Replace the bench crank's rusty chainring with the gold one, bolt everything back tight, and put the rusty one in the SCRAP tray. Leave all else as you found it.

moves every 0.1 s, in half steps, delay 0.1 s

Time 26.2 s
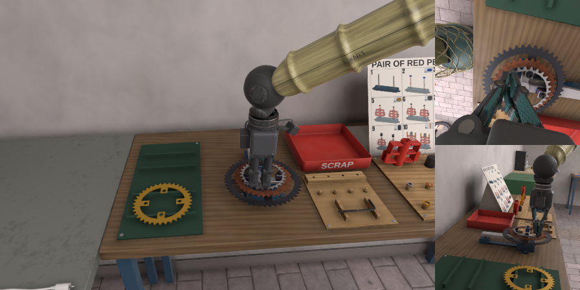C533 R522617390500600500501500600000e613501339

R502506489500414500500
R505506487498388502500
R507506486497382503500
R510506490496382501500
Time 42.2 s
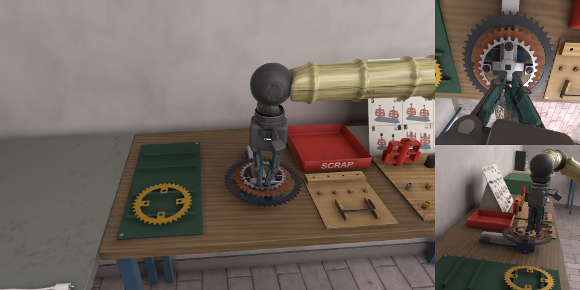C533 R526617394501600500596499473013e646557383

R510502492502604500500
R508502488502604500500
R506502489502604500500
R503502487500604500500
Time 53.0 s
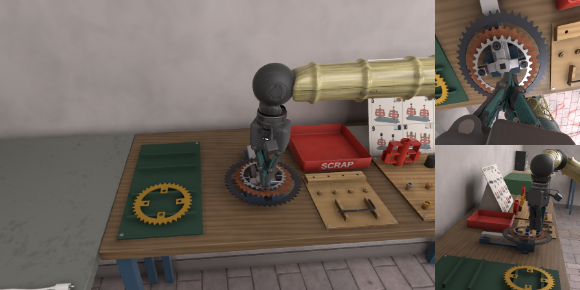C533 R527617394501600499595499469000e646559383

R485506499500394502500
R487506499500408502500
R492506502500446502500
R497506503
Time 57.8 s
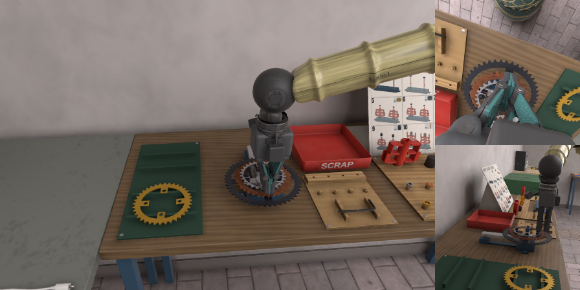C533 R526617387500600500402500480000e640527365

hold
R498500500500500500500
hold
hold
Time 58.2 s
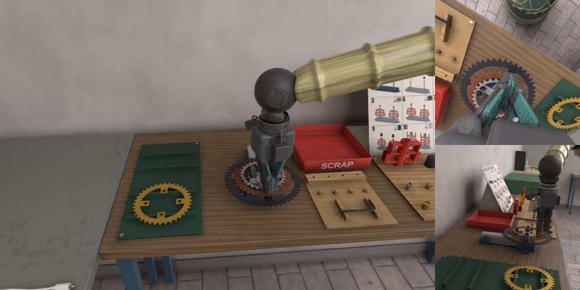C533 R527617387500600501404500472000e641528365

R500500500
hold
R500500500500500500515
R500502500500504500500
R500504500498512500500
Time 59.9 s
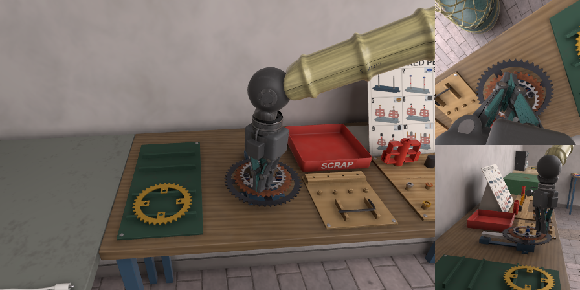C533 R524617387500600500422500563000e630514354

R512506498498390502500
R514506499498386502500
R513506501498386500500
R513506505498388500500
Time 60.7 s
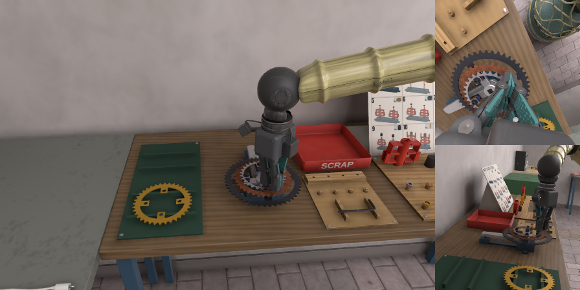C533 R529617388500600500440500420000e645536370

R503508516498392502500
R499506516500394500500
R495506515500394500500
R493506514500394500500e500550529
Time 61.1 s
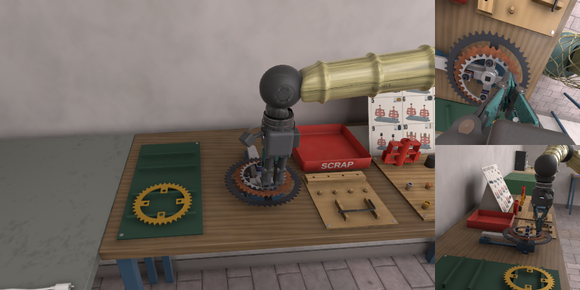C533 R529617391500600500515500401000e648546376

R493506514500394500500
R490506510500392500500
R488506509500394500500
R488506509500394500500
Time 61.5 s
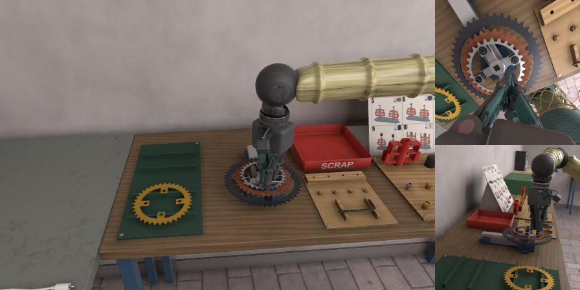C533 R528617393500600500582500442000e648555381

R485506507500394502500
R484506503500392502500
R485506499500394502500e488540519
R485506499500406502500
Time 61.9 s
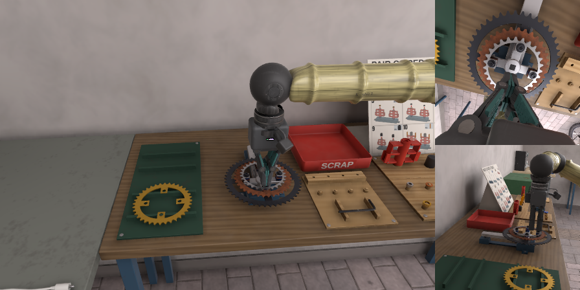C533 R525617394500600499598500518000e645562385

R492506500500446502500
R496506501
hold
hold
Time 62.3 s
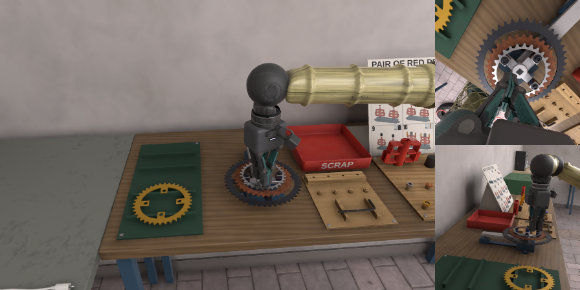C533 R524617393500600499587500549000e643566387

R498506502502506502509
R500504502502518502500
R507504505502550500500
R511504506500584500500
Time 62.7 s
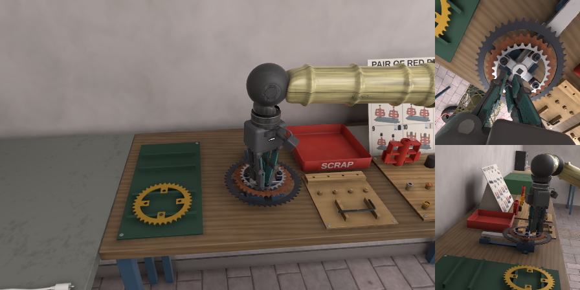C533 R524617393500600500592500539013e644566387

R513504503500602500500
R514502499502606500500
R513502495502606500500e513472483
R510502492502604500500e511472483
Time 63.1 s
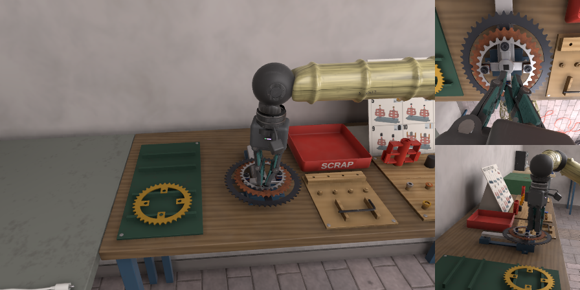C533 R527617394500600500594500466013e646559383

R510504492500604500500e508468482
R508502488500606500500e506464480
R505502487502606498500e502462479
R503502487502604498500
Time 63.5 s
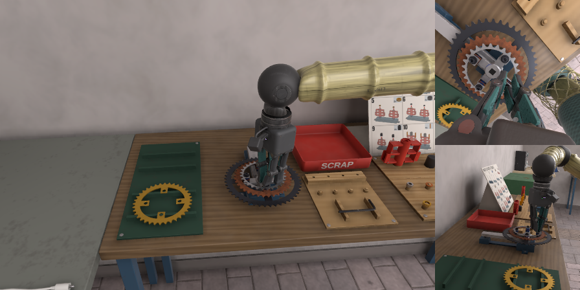C533 R529617392499600500542500409013e648552379

R501502487500604500500
R499502488500604500500
R498502488500604498500
R493502487502606498500
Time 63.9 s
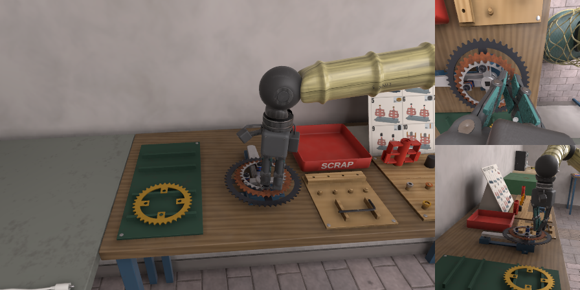C533 R529617389499600500466500406012e648543374

R491502488502606498500
R490500490500608500500
R488500492500608500500e473452471
R487502495500610500500e467450470
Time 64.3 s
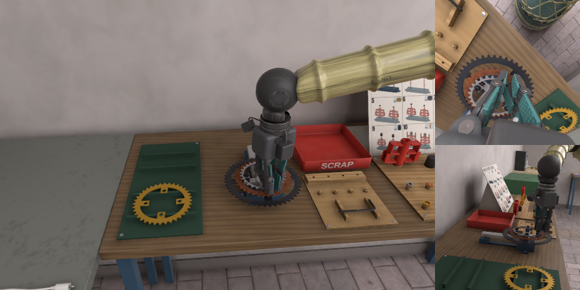C533 R527617387500600500408500460013e643532368

R485502497500612498500e462446465
R486500501500614498500e457446460
R486502503502614500500
R487502507502614500500
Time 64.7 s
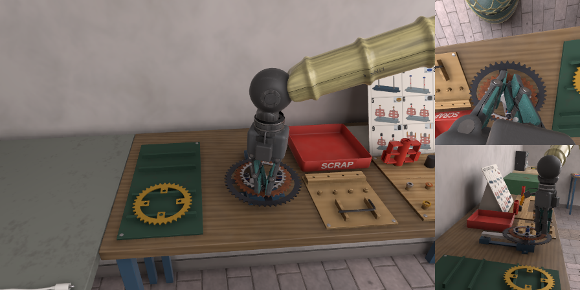C533 R524617387500600500410500543013e635520360

R490502510500614500500
R492502512500614500500
R497502513502614498500
R498502511502584498500
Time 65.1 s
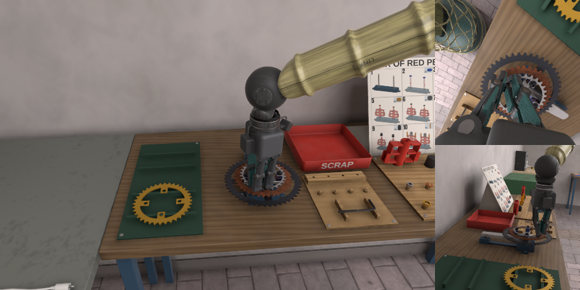C533 R522617389500600500474500597013e623509349

R499504504500538500484
R500504502500506502500
R502504498500492500500
R501506494500462500500
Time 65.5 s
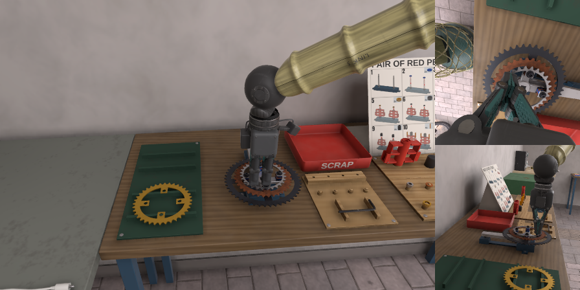C533 R522617390500600500501500600000e617504343

R502506489498418500500
R505506487498390502500
R507506486498384502500
R510506488498384500500
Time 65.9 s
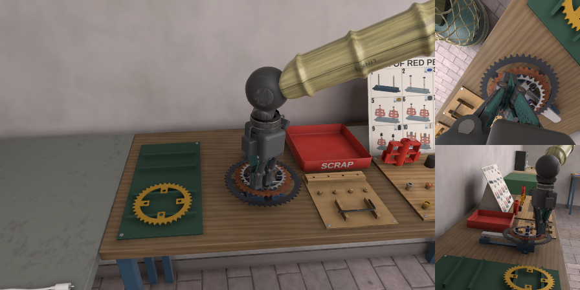C533 R523617388500600501443499582000e625510350

R510506490496382501500
R513506495496382501500
R514506497497382503500
R513506501497384503500
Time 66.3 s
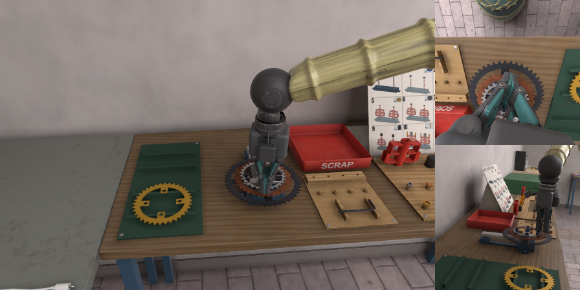C533 R525617387500600501400500510000e636522361

R513506505498386500500
R512506508498388500500
R508506510498392500500
R507506513498392500500
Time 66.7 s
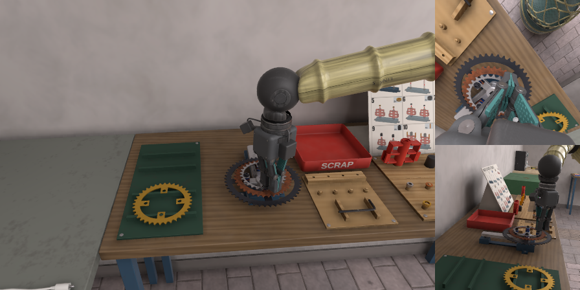C533 R528617387500600500426500433000e644534369

R505506513498394500500
R501506516498394500500
R499506516500392500500
R497506515500394502500
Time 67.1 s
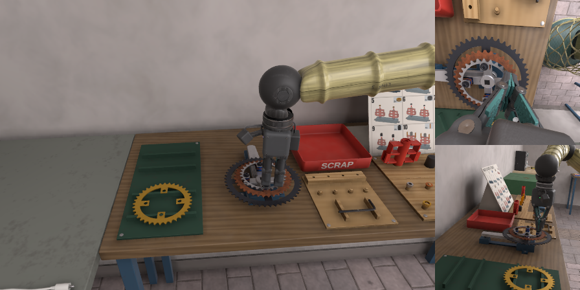C533 R530617390500600500495500400000e648544375

R493506514498394502500e502552528
R491506514500394500500e498550527
R490506512500394500500
R488506511500394500500
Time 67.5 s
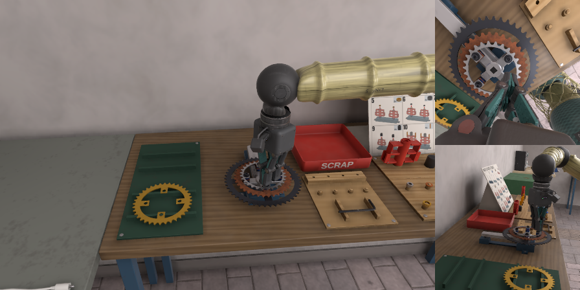C533 R528617393500600500567500426000e648554380

R488506509500394502500
R487506505500394502500
R486506503500394502500
R486506501500394502500
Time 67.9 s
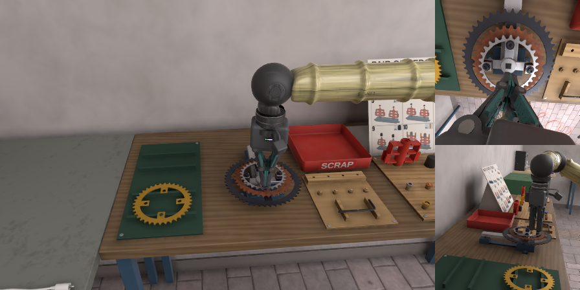C533 R526617394500600499600500496000e646561384

R485506499500404502500e489536517
R490506500500442502500
hold
hold
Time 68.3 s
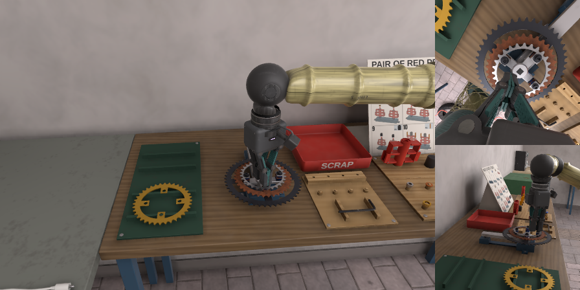C533 R524617393501600499587500549000e643566387

R499502504
R498488502502502502500
R498474502502508502500
R500474500502530500500
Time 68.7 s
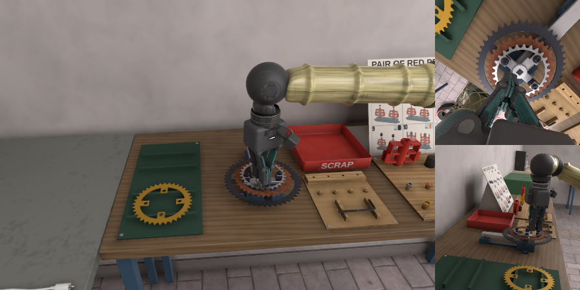C533 R524615394500600500588500548000e643566387

R502490498500556500510
R500500498500580500507
R502498498502598500509
R499498494502604500500e501468485
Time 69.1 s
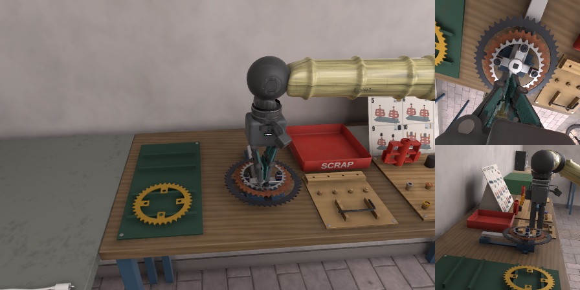C533 R524613393500600500600500502004e643561385

R499498494500606500500
R499500496500608500500
R501498496500606500505
R499498494502606500500
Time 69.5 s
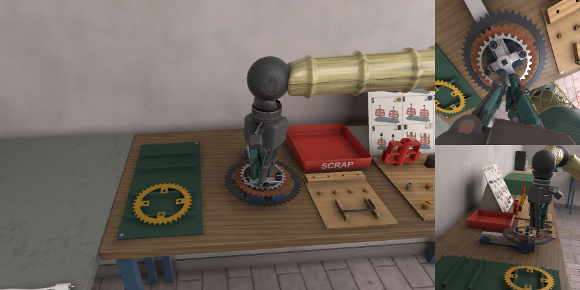C533 R524613392500600500571500429011e643553381

R499500496500608500500
R499500496500608500500e494462481
R501500496500606498500
R501500496502606498500
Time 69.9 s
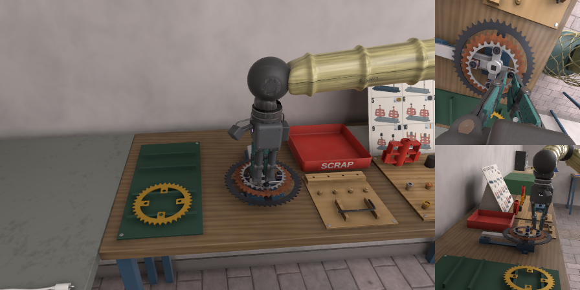C533 R524613391500600500497500400013e642544376

R499500494502606500500
R499498494502608500500
R501498496500608500500
R501498496500608500500
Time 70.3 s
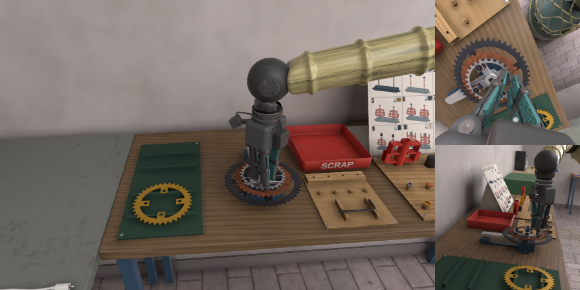C533 R524613390500600500426500433013e640534370

R499500496502610500500
R499500496502612498500
R499498494500612498500
R499498496500610500500
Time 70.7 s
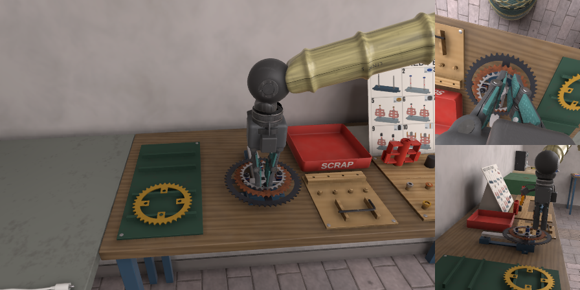C533 R524613389500600500400500510013e635522361

R499498496502604500500
R501498496502590500500
R499498496502566500500e479472468
R500500498500542500500
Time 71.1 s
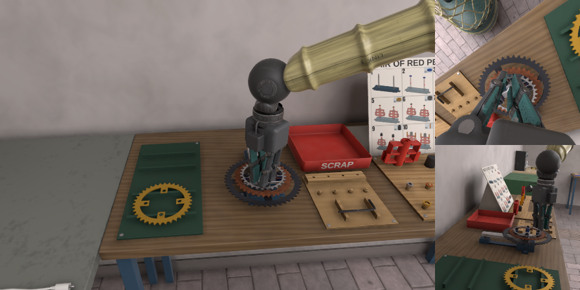C533 R524613389500600500432500573013e629511351

hold
R500500500500504500500
hold
hold
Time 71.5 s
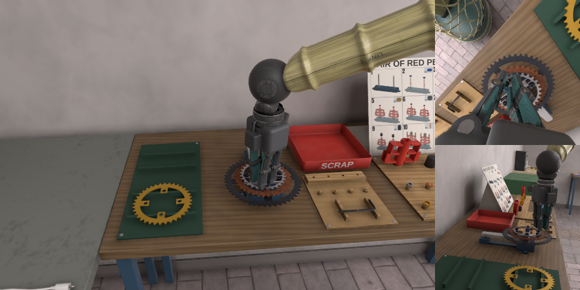C533 R524613388499600500443500582013e627509349

R498508498
R498518498
R498522498
R498520498
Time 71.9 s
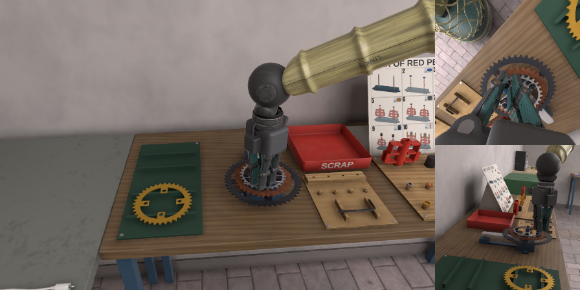C533 R523616388499600500442500582013e626509349

hold
hold
R500500500502500502487
hold
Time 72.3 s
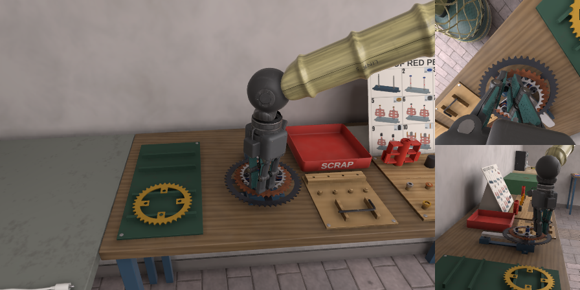C533 R523618388499600500442499582013e625510350

R500500500500500500500
hold
hold
hold
R500502498500494500500
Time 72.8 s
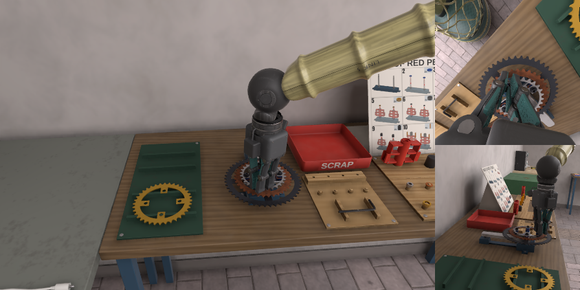C533 R523618388499600501442499582008e626510350

R500502498500484500500
R502502498500476500500
R502502498500468500500
R503502497500456500500
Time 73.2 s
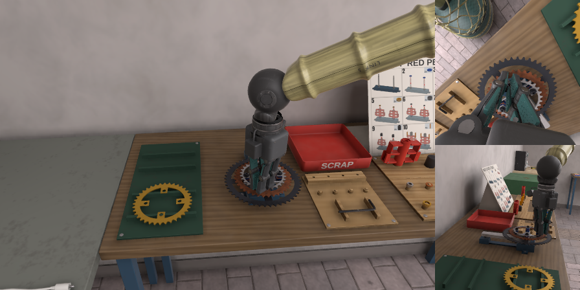C533 R523618388499600501434499575008e627511351

R505502495500442500500
R507502496498420500500
R511502496498402502500
R512502499498394502500
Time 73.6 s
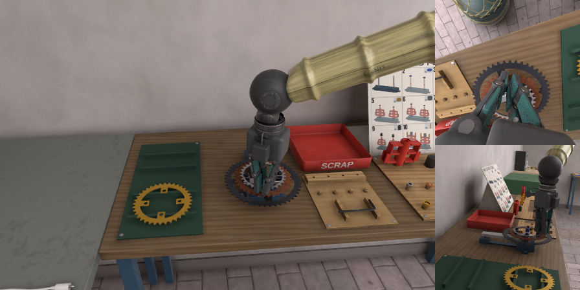C533 R525618387500600501408499540008e633517357

R513502501500392500500
R511502504500390500500
R509502506500390500500
R508502510498390500500
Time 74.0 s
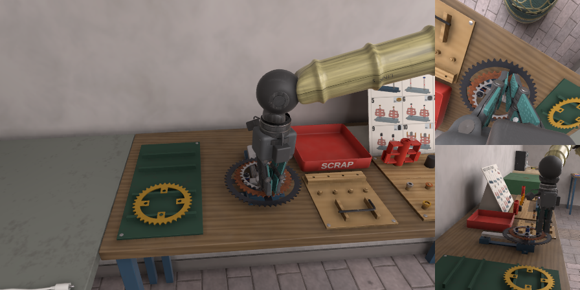C533 R528617387499600501408500462008e642529365

R506502511498392500500
R503502514500394502500
R501502512502396502500
R499502513502396500500
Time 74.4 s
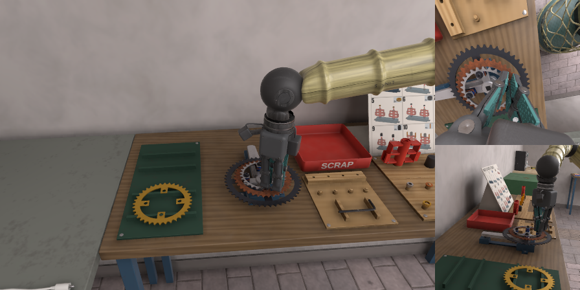C533 R530617389499600500464500407008e647540372

R497502513500396500500
R493502514500396500500
R490502512500396502500
R488502511500396502500
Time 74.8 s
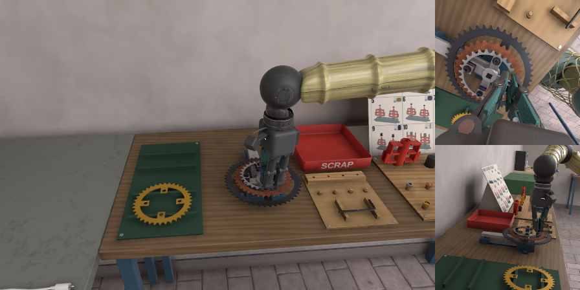C533 R530617392499600500540500408008e649549377

R486502509502398502500
R485502507502396502500
R483502506500394502500e490542522
R482502502500392502500e489542523
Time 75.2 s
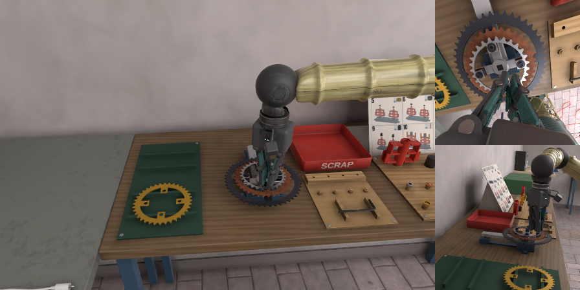C533 R528617394500600500593500463008e647556381

R482502500500392502500e488536519
R481502496500392502500e489534517
R482502494500392502500
R487502495501422504500
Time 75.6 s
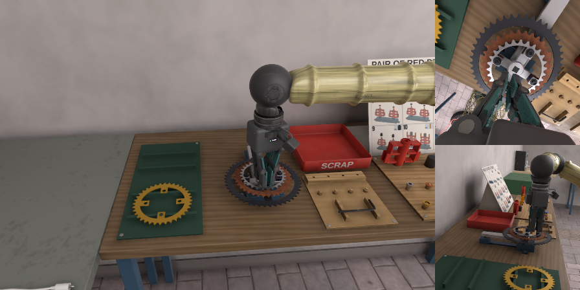C533 R525617394500600500591500542008e645564386

R491502498501464504500
R494502499
hold
R494502499500500502510
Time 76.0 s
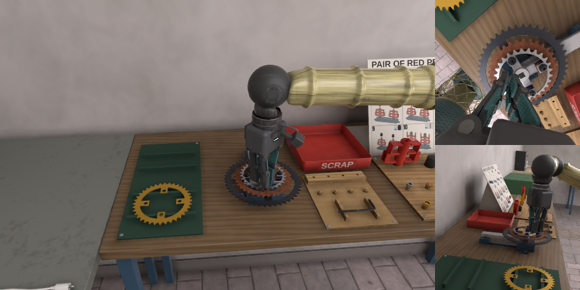C533 R524617393499600501570500571008e644567387

R496502501500504502507
R500500502500510500500
R507498505500538500500
R509498506500578502500
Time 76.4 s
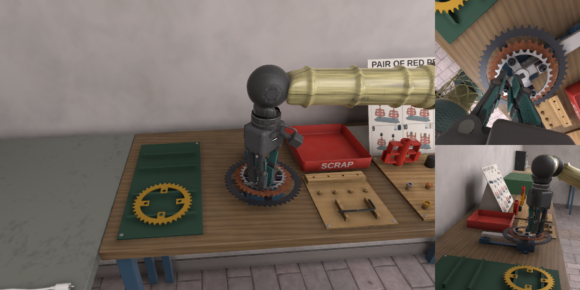C533 R524617393499600501573500569015e644567387

R511496504500600502500
R513498501500604500500
R513500501500604500500e511474485
R514500499500604500500e513476485
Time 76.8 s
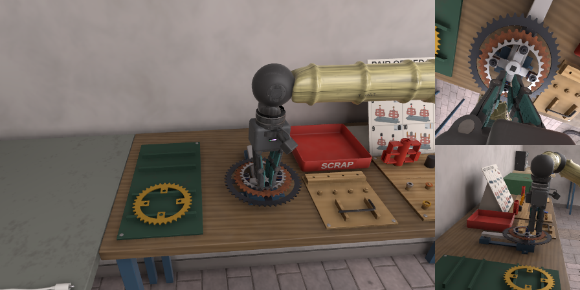C533 R526617394499600501600501509015e646561384

R514500497498604500500
R511498494498604500500
R508498490500604500500
R508498488500604500500
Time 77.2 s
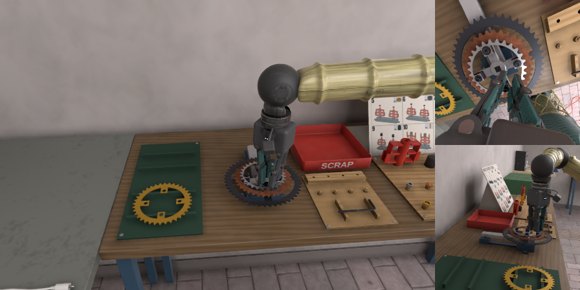C533 R529617394499600500577501436015e649554380

R508500488500604500500
R503500487500604500500e498464480
R499500488500604500500
R498500488500604500500
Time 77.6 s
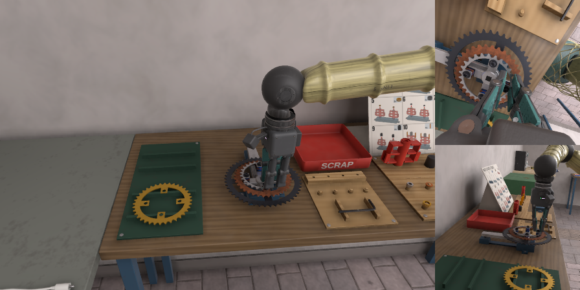C533 R530617391499600501509501400015e649546375

R495500487500604500500
R493500487500604500500
R492500490498606500500
R488500492498608500500
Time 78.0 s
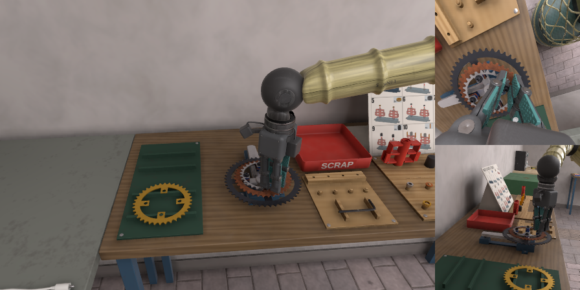C533 R530617388499600501435500424015e646535369

R487500495500608500500
R485500497500608498500
R485500499500612500500
R486500503500614500500e459448460
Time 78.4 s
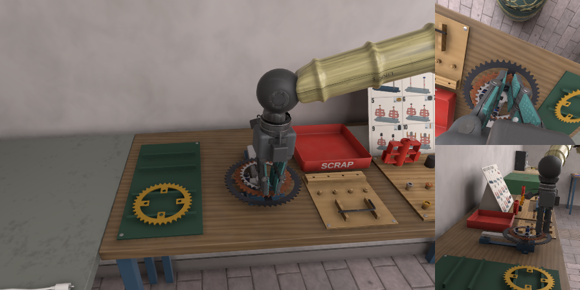C533 R527617387499600500400499495015e639524362

R489500504500614500500
R490500508500614500500
R490500510500614500500
R492500512500604500500
